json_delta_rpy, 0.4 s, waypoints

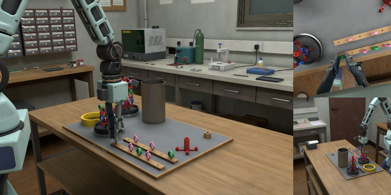R 368 131 60, 0 0 -100, 42 -91 0, 22. Base. Camera 215 -782 429, 27 93 -26, 96 -29 -3

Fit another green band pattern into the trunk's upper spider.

{"arm": {"position": {"x": 54.4, "y": 98.7, "z": 79.1}, "rotation": {"roll": 0.5, "pitch": 0.4, "yaw": 0.0}}, "base": {"forward": -0.1, "left": 0.0, "turn_left": 0.0}}
